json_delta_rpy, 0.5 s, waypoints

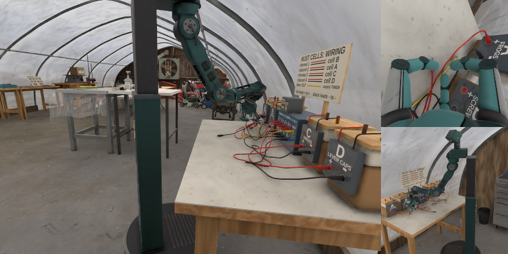R 570 117 70, 48 40 -78, 87 -30 39, 25, tips 0 -21 136, 18 10 136, -18 11 136. Base. Camera -205 -926 327, 31 92 -25, 95 -32 2

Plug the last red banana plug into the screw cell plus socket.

{"arm": {"position": {"x": 6.6, "y": -4.9, "z": -53.3}, "rotation": {"roll": -1.3, "pitch": 8.2, "yaw": 7.2}, "thumb": {"thumb_x": 0.0, "thumb_y": -0.6, "thumb_z": -0.2}, "index": {"index_x": -0.4, "index_y": -0.7, "index_z": 0.0}, "middle": {"middle_x": -0.3, "middle_y": 0.6, "middle_z": 0.5}}}
